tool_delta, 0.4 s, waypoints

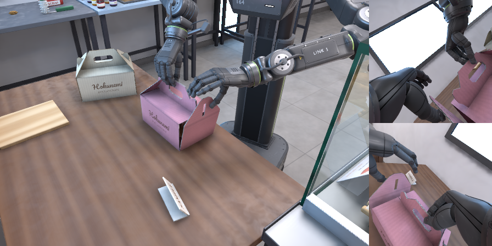R -32 384 712, 12 99 -8, -56 0 -83, 0, tips 12 34 104, 15 46 105, 4 44 105, -10 40 102, -23 42 92. L 41 373 609, -64 74 -19, 71 67 21, 66, tips 12 0 104, 17 -79 105, 3 -79 105, -10 -79 103, -23 -80 90. Base. Camera 539, -1 60 80, 100 1 0

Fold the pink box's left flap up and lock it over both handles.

R500500503500500500500t501520491i502483493m500497498r499500500l500500500 L533485508500504503501t501500501i500500500m500501500r500500500l500500500 B500500500
